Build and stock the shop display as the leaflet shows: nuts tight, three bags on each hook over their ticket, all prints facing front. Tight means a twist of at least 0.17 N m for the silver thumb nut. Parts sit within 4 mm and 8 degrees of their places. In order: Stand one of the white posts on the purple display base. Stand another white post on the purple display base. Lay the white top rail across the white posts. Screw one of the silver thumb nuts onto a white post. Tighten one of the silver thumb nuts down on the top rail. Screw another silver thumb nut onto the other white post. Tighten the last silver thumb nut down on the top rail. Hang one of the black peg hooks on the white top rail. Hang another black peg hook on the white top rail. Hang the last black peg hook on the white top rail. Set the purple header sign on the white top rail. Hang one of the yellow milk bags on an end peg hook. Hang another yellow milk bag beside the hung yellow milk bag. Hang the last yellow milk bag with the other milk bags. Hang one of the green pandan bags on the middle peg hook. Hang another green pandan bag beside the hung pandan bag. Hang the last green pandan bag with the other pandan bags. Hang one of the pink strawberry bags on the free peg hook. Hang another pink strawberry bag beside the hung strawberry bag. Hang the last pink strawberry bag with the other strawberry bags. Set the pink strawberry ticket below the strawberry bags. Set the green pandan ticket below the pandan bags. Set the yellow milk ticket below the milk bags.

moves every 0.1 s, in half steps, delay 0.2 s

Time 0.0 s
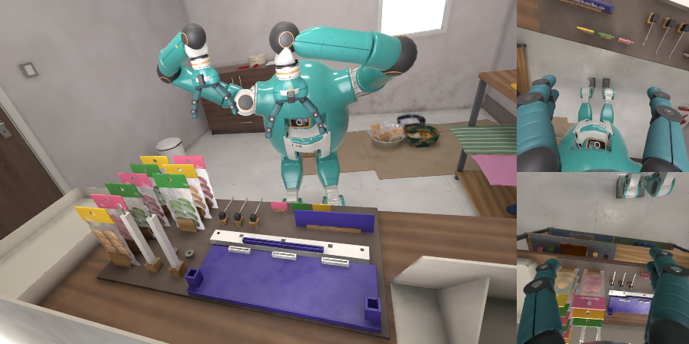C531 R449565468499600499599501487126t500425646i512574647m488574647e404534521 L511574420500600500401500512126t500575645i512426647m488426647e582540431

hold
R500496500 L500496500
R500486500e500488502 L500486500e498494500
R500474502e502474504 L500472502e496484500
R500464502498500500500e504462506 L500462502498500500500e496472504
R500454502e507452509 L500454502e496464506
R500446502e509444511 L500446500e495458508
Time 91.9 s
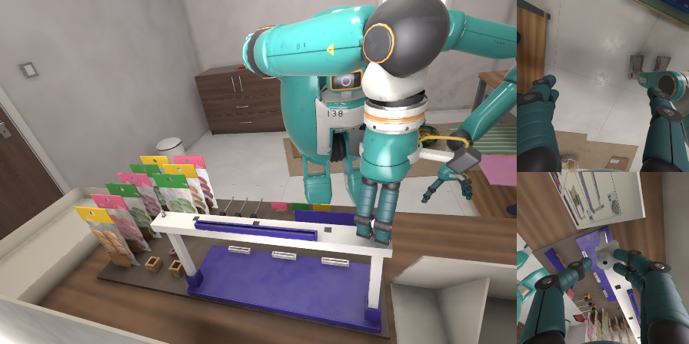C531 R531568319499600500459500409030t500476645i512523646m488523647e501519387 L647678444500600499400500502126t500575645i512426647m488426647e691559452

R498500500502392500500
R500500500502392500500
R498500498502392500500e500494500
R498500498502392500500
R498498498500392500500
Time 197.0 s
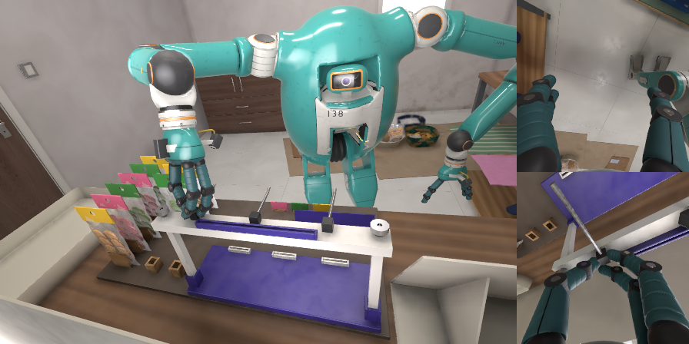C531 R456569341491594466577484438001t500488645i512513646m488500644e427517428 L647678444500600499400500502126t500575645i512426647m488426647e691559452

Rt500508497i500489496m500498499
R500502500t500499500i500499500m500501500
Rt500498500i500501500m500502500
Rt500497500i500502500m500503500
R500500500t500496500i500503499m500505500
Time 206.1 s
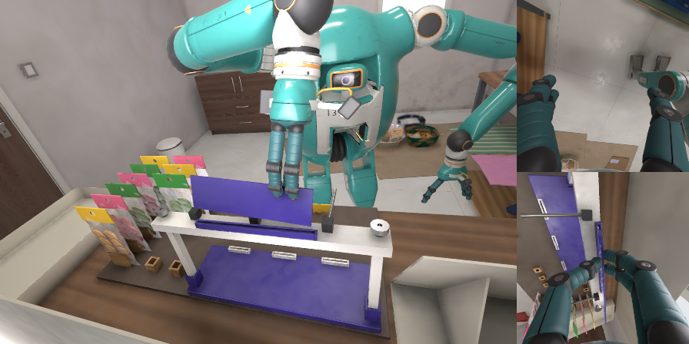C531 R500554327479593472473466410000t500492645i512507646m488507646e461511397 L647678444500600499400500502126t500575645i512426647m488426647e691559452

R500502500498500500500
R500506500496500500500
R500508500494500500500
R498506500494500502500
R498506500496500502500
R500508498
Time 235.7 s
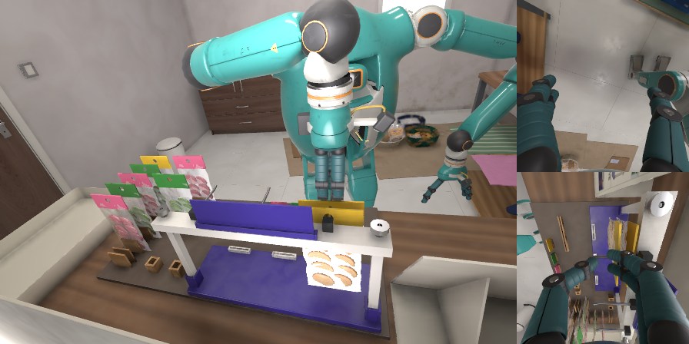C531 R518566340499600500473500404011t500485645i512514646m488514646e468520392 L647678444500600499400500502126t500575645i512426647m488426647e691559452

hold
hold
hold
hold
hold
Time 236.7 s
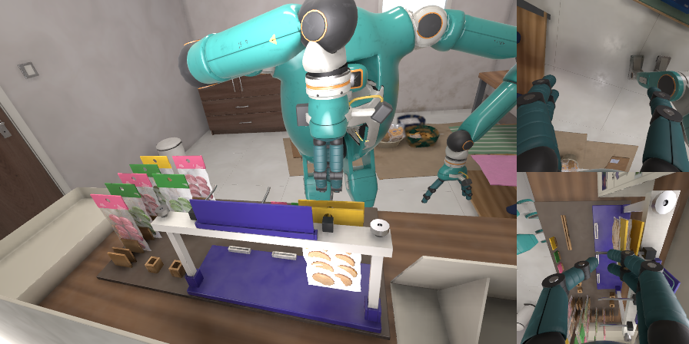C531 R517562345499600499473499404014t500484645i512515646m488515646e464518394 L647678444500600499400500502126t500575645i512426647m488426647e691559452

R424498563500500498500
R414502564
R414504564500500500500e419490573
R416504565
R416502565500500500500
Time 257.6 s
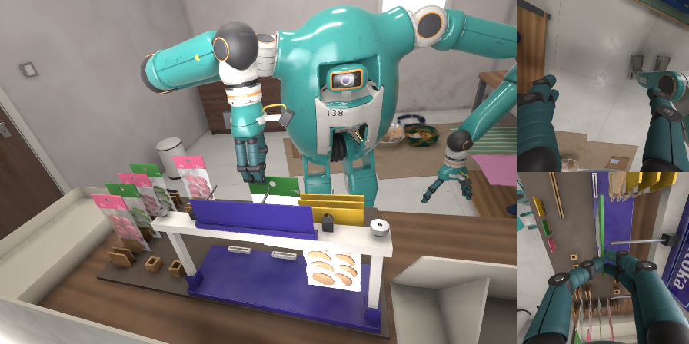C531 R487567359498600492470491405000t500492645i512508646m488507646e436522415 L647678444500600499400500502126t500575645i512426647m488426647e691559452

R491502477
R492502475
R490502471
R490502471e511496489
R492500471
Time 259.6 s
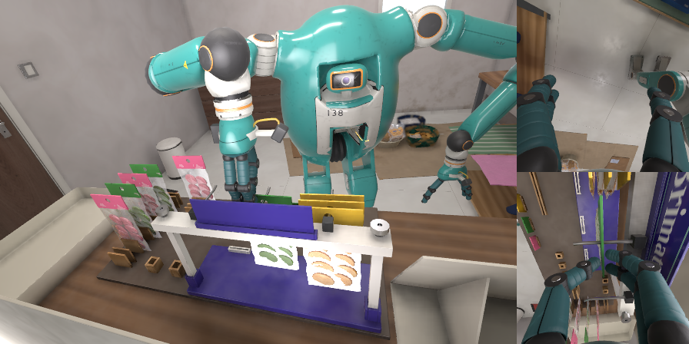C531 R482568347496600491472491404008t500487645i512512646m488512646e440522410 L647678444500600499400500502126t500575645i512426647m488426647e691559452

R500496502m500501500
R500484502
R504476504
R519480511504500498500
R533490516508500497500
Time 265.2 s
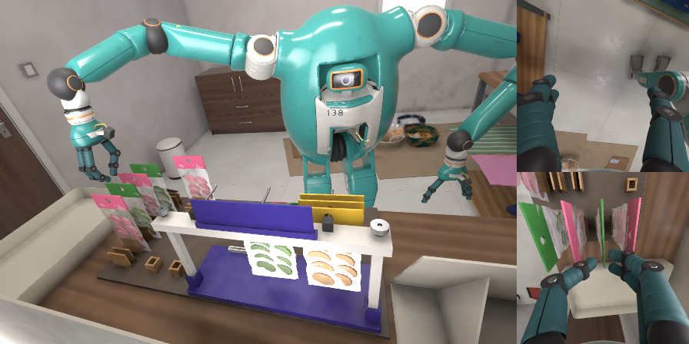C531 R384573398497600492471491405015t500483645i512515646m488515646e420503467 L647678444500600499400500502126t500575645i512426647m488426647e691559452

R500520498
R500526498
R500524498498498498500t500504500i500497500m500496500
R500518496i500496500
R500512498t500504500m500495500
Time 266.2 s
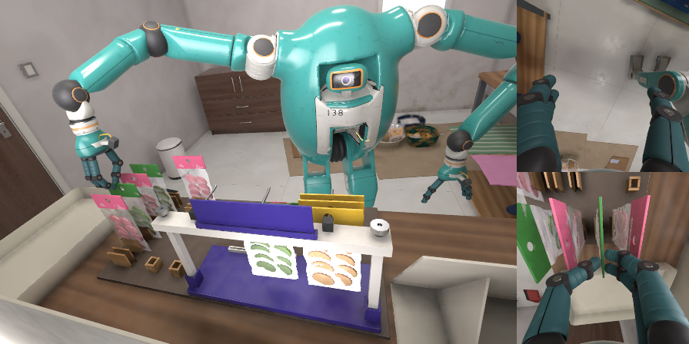C531 R384579397498600491471491405001t500490645i512509646m488508647e420504466 L647678444500600499400500502126t500575645i512426647m488426647e691559452

Rt500502499i500499499m500498499
Rt500506497i500497498m500495497
Rt500511495i500495497m500493496
Rt500511495i500493497m500492497
hold
Rm500492497
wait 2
R500482500
R500462500
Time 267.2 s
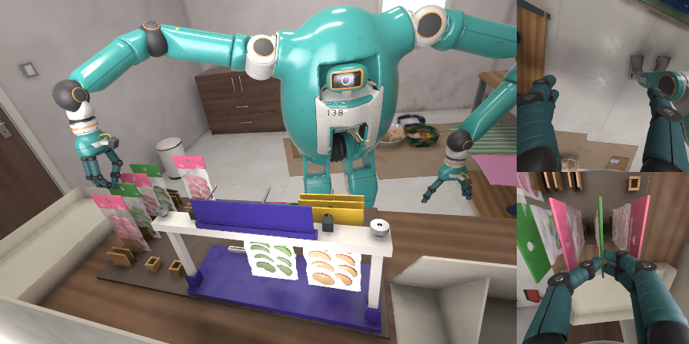C531 R384579397498600491471491405000t500491645i512507646m488507646e420504466 L647678444500600499400500502126t500575645i512426647m488426647e691559452

R500442498500502502500
R504436496
R514450495502500500500
R529470490
R557488480
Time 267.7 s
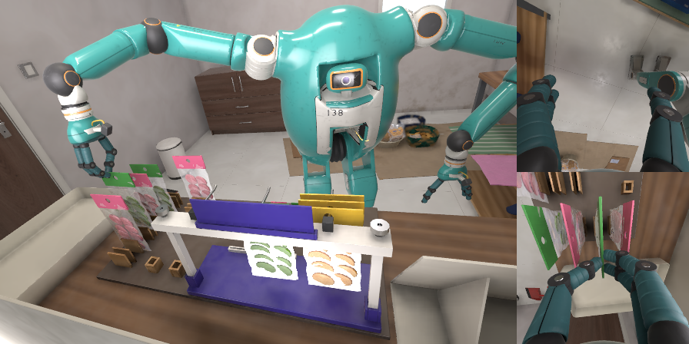C531 R384567397497600491471491405000t500491645i512507646m488507646e421502467 L647678444500600499400500502126t500575645i512426647m488426647e691559452

R582496473
R596498468
R605500465
R607502465
R607500465
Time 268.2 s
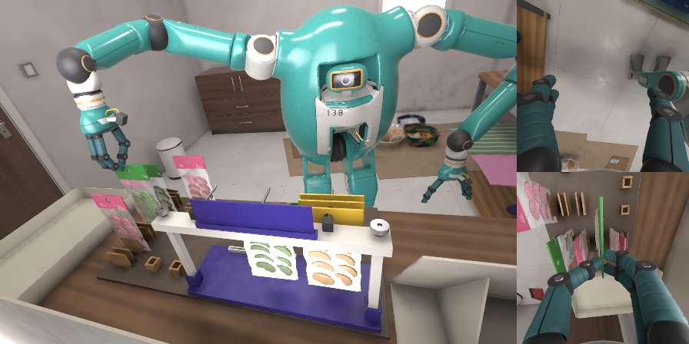C531 R401564392496600492471491405000t500491645i512507646m488507646e421500468 L647678444500600499400500502126t500575645i512426647m488426647e691559452

R607500463
R605502461
R603504459
R603504457e500528436
R603504457e505528428
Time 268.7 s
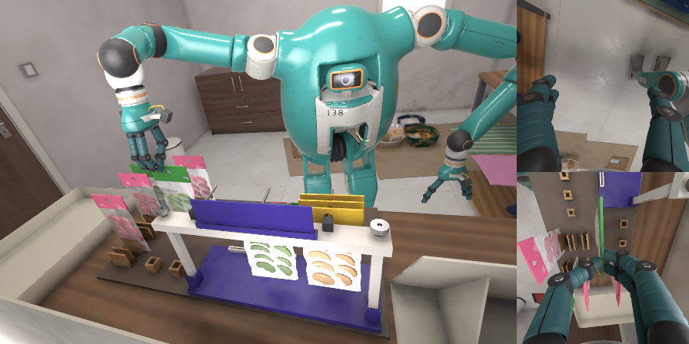C531 R430565382496600492471491405000t500491645i512507646m488507646e420506460 L647678444500600499400500502126t500575645i512426647m488426647e691559452

R603504457
R603508459500500498500
R603504457
R601504457
R599506458
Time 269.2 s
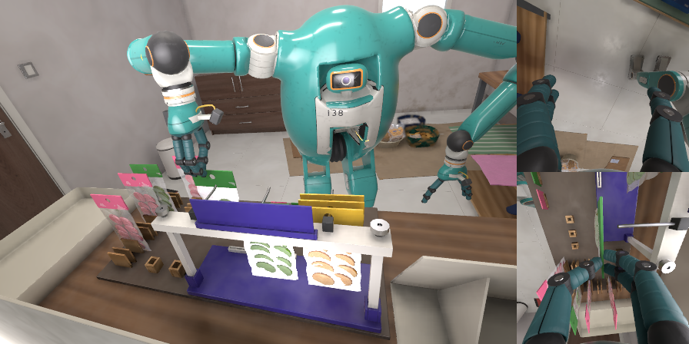C531 R460566370497600492471491405000t500491645i512507646m488507646e424516435 L647678444500600499400500502126t500575645i512426647m488426647e691559452

R587506464
R572504469e538510440
R552502477
R533500486
R516500495498502500500
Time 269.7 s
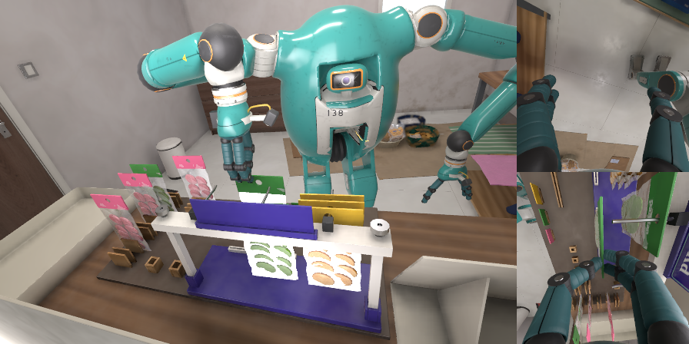C531 R483567361497600492471492405000t500491645i512507646m488506646e434521417 L647678444500600500400500502126t500575645i512426647m488426647e691559452

hold
R500500500500500500500
hold
hold
R495500490500498500500
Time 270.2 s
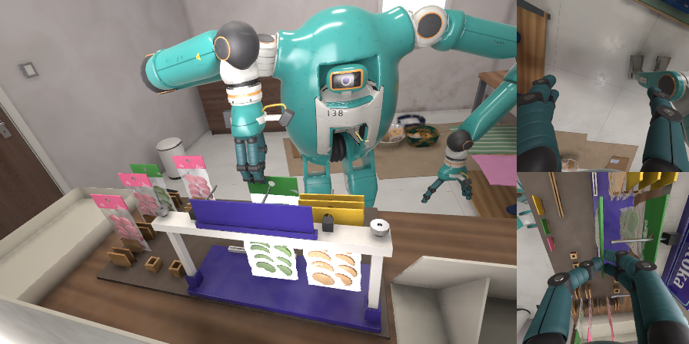C531 R486567359497600492470491405000t500491645i512507646m488506646e435522415 L647678444500600499400500502126t500575645i512426647m488426647e691559452

R491498479500496498500
R492500473500496498500
R492502471
R490504469
R488502469498500502500
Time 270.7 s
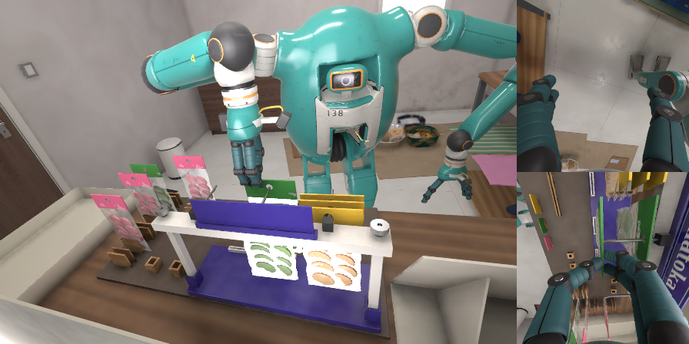C531 R485567355498600492472492404000t500491645i512507646m488507646e437522413 L647678444500600499400500502126t500575645i512426647m488426647e691559452

R492504473
R493506482
R497504492
hold
hold
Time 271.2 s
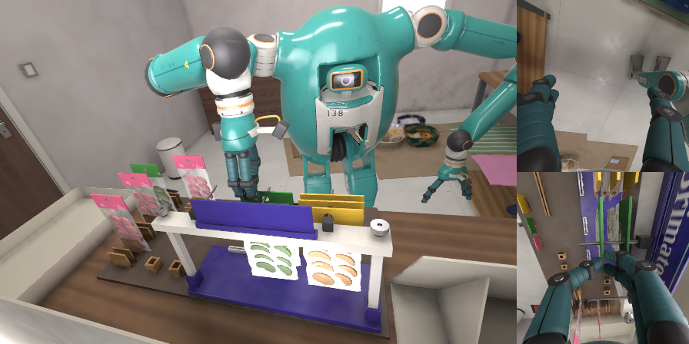C531 R483568348497600491472491404000t500491645i512507646m488506646e439523411 L647678444500600499400500502126t500575645i512426647m488426647e691559452

Rt500505498i500497499m500496498
Rt500499500i500499500m500499500
Rt500498500i500502500m500502500
Rt500497500i500503500m500503500
Rt500497500i500504500m500504500
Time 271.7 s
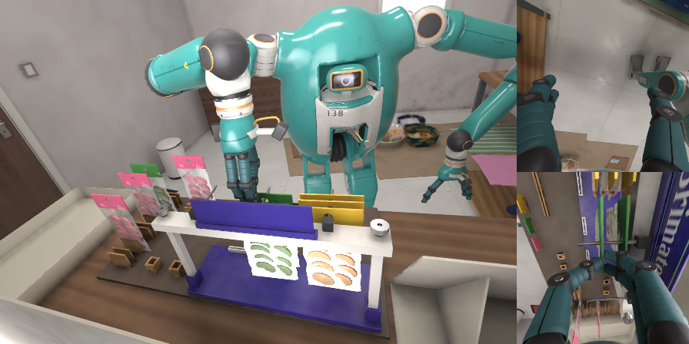C531 R483568348497600491472491404000t500491645i512508646m488507646e439523411 L647678444500600499400500502126t500575645i512426647m488426647e691559452

Rt500497500m500504500
Ri500503500m500505500
Rt500498500
Ri500502500
hold
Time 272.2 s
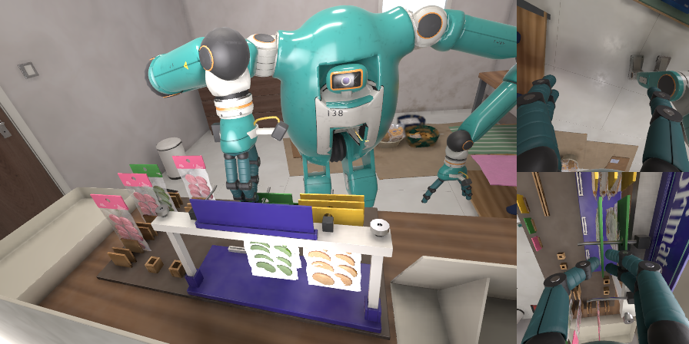C531 R483568348497600491472491404009t500486645i512512646m488512646e439523411 L647678444500600499400500502126t500575645i512426647m488426647e691559452

hold
R500498500
R502490502
R502480504
R509478509502500498500
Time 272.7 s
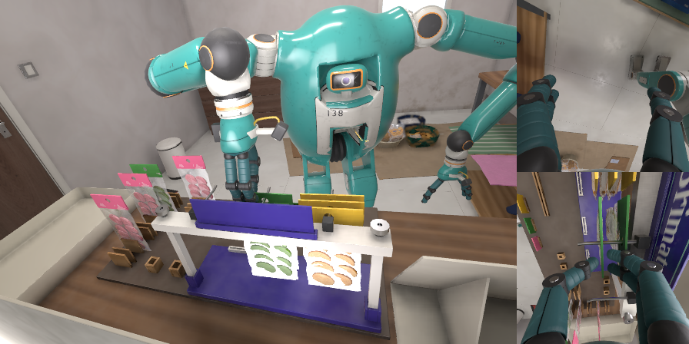C531 R483568348497600491472491404011t500485645i512514646m488514647e439523411 L647678444500600499400500502126t500575645i512426647m488426647e691559452

R525484514506500498500
R537494518510498497500
R541502519512498497500
R529508512510500499500
R512512501
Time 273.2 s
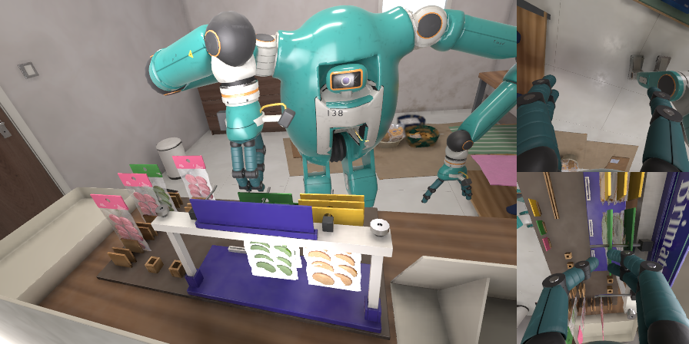C531 R489564352499600496473496404011t500485645i512514646m488514647e442522409 L647678444500600499400500502126t500575645i512426647m488426647e691559452

R499512490
R495506484
R495502482
R495500482
R495500486
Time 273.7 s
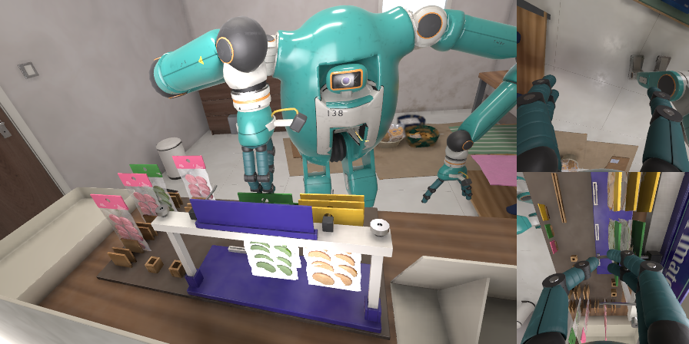C531 R491566351499600500473500404011t500485645i512514646m488514646e444524406 L647678444500600499400500502126t500575645i512426647m488426647e691559452

hold
hold
hold
hold
hold
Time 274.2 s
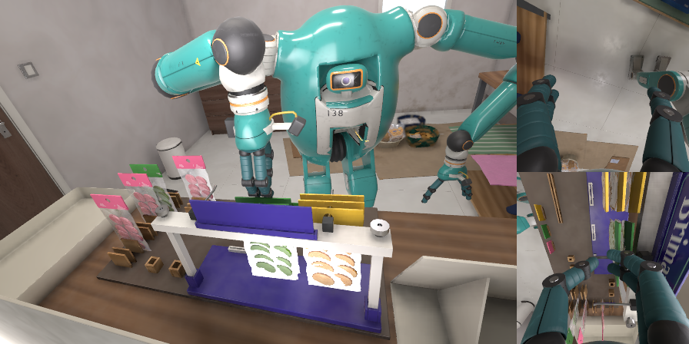C531 R490566348499600500473500404011t500485645i512514646m488514646e445524406 L647678444500600499400500502126t500575645i512426647m488426647e691559452

hold
hold
R499488512
R498476528t500498500i500502500m500502500
R483472541498500500500
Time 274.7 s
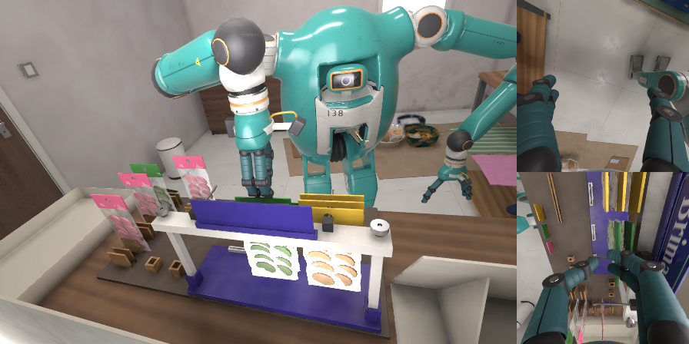C531 R490566349499600500473500404011t500485645i512514646m488514646e444523406 L647678444500600499400500502126t500575645i512426647m488426647e691559452

R463478550e457480547
R438490556e443480566
R422500561500500500500
R414506564498500500500
R410504564
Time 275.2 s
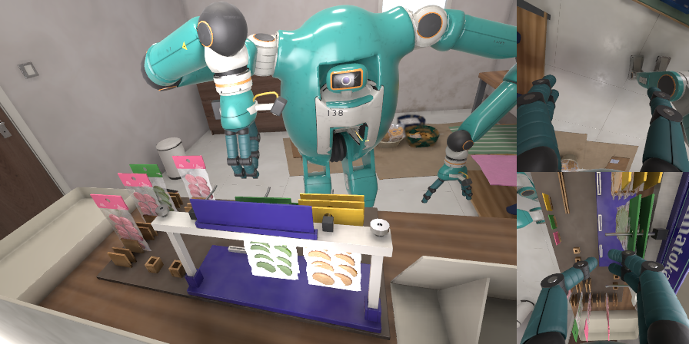C531 R480561361499600498473498404015t500483645i512515646m488516646e432519420 L647678444500600499400500502126t500575645i512426647m488426647e691559452

R412504564
R412504564498500500500
R412504564
R412502564498502500500
R412502564
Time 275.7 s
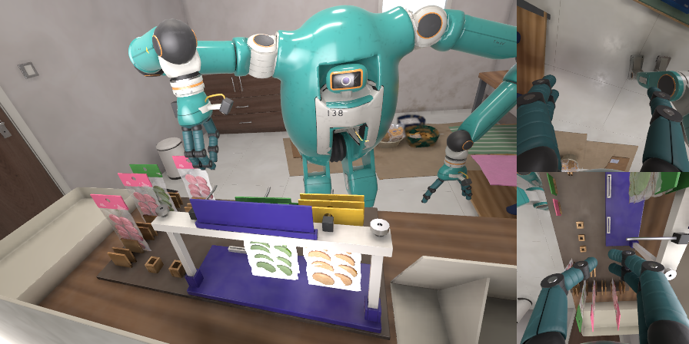C531 R458563376499600496473496404015t500483645i512515646m488516646e421513443 L647678444500600499400500502126t500575645i512426647m488426647e691559452

R410504564
R410504564498500502500
R412504564e521456582
R411504566e521466572
R410504564498502502500e524472562
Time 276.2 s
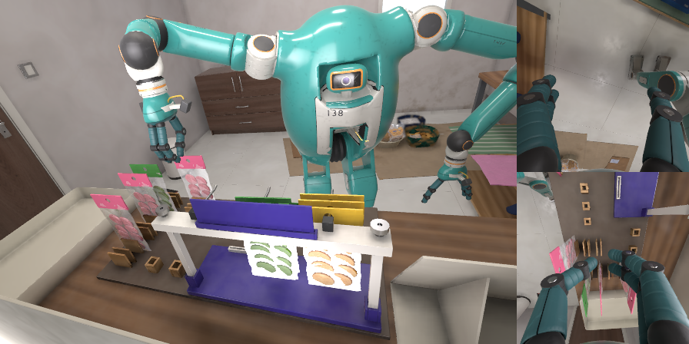C531 R432564395498600494472494404015t500483645i512515646m488516646e423497474 L647678444500600499400500502126t500575645i512426647m488426647e691559452

R412504564
R414504564498500502500
R412504564
R414510560
R427522547
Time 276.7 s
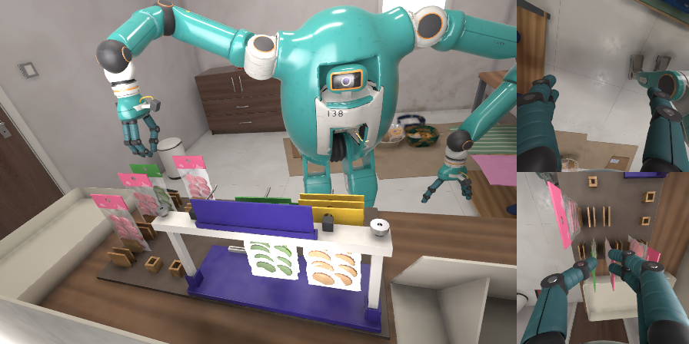C531 R408565412498600492472492404015t500483645i512515646m488516646e429491488 L647678444500600499400500502126t500575645i512426647m488426647e691559452

R444532534498502502500
R465534518
R479526509500500502500
R492514501
R496504500
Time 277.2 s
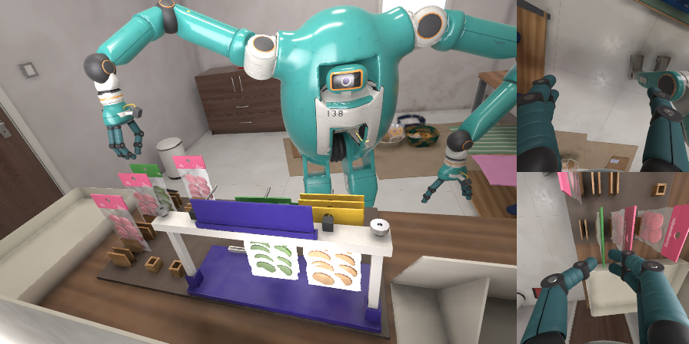C531 R392572421497600491471490405015t500483645i512515646m488516646e428492488 L647678444500600499400500502126t500575645i512426647m488426647e691559452

hold
hold
R502510500
R502522498
R500528498
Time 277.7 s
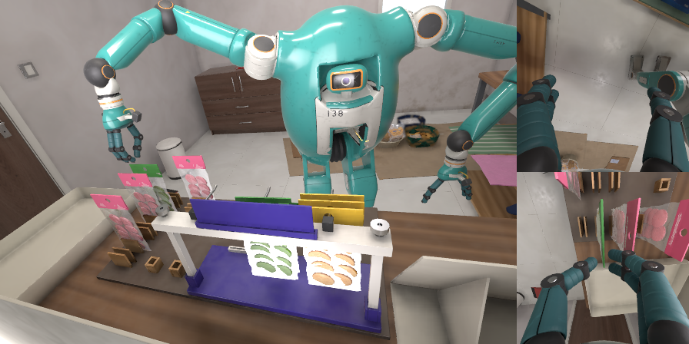C531 R391574421497600491471491405015t500483645i512515646m488516646e428492488 L647678444500600499400500502126t500575645i512426647m488426647e691559452

R500526498t500504500i500496500m500496500
R500518498m500495500
R500512500t500505500i500496500
Rt500505500i500495500m500495500
R500502500502500498500t500504500m500495500
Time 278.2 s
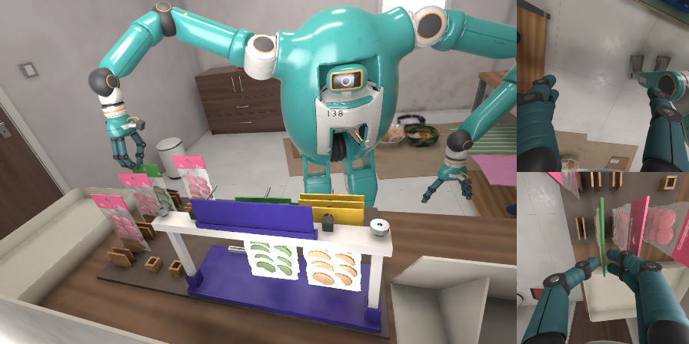C531 R391579421497600491471491405008t500487645i512512646m488512647e427493486 L647678444500600499400500502126t500575645i512426647m488426647e691559452

Rt500505500i500495500m500495500
R500500498500500500500t500505500i500495500m500495500
R500500500t500499500i500498500m500499500
Rt500503498i500497498m500497498
Rt500508496i500495497m500494497
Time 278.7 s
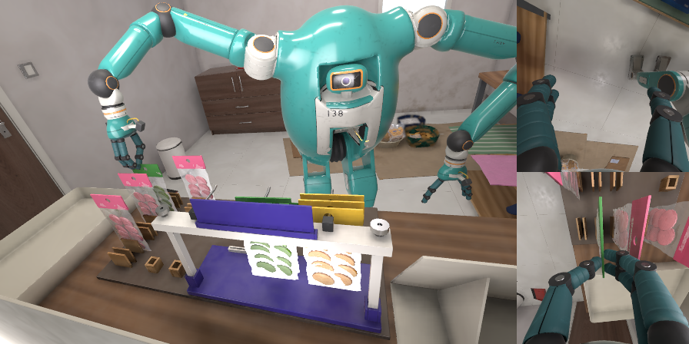C531 R391580421497600492471491405000t500491646i512508647m488508647e427493486 L647678444500600499400500502126t500575645i512426647m488426647e691559452

Rt500512494i500493496m500492496
R500490500t500511495
R500474500i500493497
R500454500m500492497
R500436500
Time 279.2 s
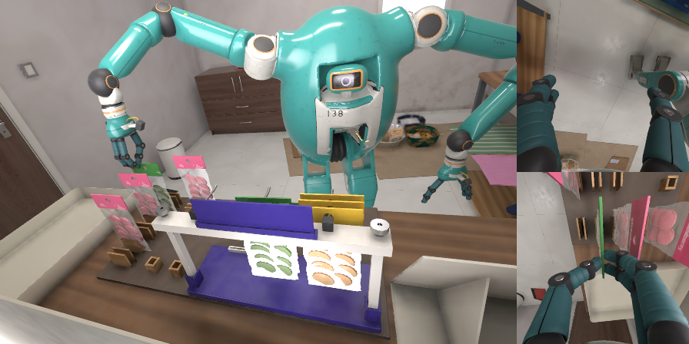C531 R391577421497600492471491405000t500492645i512508646m488507646e427493486 L647678444500600499400500502126t500575645i512426647m488426647e691559452

R504434498500502500500
R511448493
R525470482
R548490467e496504498
R569502452
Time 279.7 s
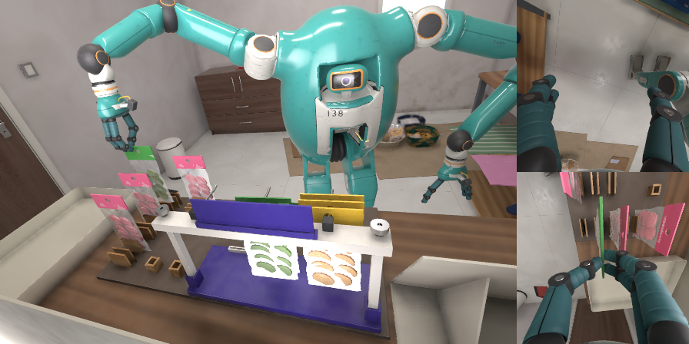C531 R394563419497600492470491405000t500492645i512508646m488507646e429491489 L647678444500600499400500502126t500575645i512426647m488426647e691559452

R582504443
R588504442
R588504440
R588504440498500498500
R588506440
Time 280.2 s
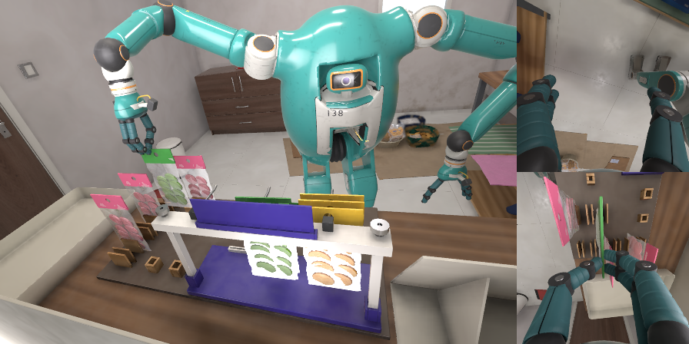C531 R416564405497600492470491405000t500492645i512508646m488507646e426493483 L647678444500600499400500502126t500575645i512426647m488426647e691559452

R590506440
R590504440
R590504440
R588504440
R588506440
